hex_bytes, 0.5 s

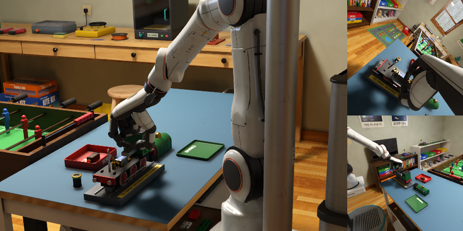R -132 578 1518, 6 99 10, -91 2 42, 8, tips 25 44 154, 26 83 156, 9 64 90, -14 61 79, -31 59 72. Base. Camera 1482, -1 30 95, 100 3 0

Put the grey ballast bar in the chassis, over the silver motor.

81D9E083880180180DFFF800800800800800800800800800800800800800800800800800800
